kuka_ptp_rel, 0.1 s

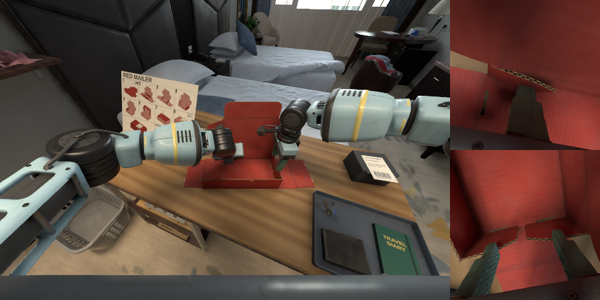R joints 124 34 -116 89 98 -69 -38, 551 -201 79, 2 0 -100, 100 1 2, 64. L joints 105 10 -100 80 56 -60 83, 600 -28 37, 46 -17 -87, -3 -98 18, 0. Torso joints 421. Base. Head 0 47. Camera 183 1 529, 68 0 -73, 0 -100 0

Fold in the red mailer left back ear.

R: GRIP(65.2)
L: GRIP(0.3)
